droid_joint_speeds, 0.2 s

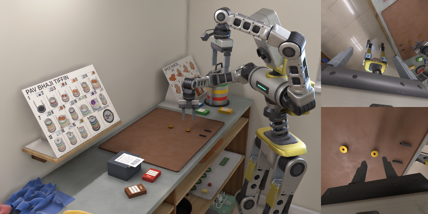R joints 37 61 -37 117 71 -103 151, 375 -301 87, 0 0 -100, -95 32 0, 42. L joints 158 13 -130 67 -26 106 -141, 389 109 507, 0 0 -100, 0 -100 0, 110. Torso joints 478. Base. Camera 1001 1452 928, -24 -89 -38, -97 26 0

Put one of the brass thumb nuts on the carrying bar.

[-0.17, -0.02, -0.08, -0.07, -0.18, 0.21, -0.06, 0.62, 0.00, 0.00, 0.00, 0.00, 0.00, 0.00, 0.00, 0.00, 0.000, 0.000, 0.000, 0.00]
